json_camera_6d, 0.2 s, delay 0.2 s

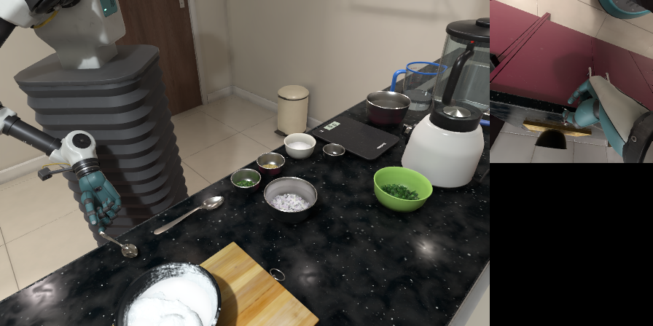R -352 149 759, 39 56 -73, 22 71 67, 8, tips 15 30 124, 16 63 125, 6 44 74, -10 40 66, -21 39 59. Camera 544, -5 -81 -58
{"arm": {"position": [-0.352, 0.149, 0.759], "rotation": [-0.894, 0.420, -0.156, 0.219, 0.712, 0.667], "gripper": 0.008, "thumb": [0.015, 0.030, 0.124], "index": [0.016, 0.063, 0.125], "middle": [0.006, 0.044, 0.074], "ring": [-0.010, 0.040, 0.066], "little": [-0.021, 0.039, 0.059]}}

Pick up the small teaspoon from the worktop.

{"arm": {"position": [-0.347, 0.152, 0.753], "rotation": [-0.894, 0.422, -0.152, 0.221, 0.709, 0.670], "gripper": 0.008, "thumb": [0.015, 0.030, 0.125], "index": [0.015, 0.063, 0.126], "middle": [0.006, 0.043, 0.074], "ring": [-0.010, 0.040, 0.065], "little": [-0.021, 0.039, 0.059]}}
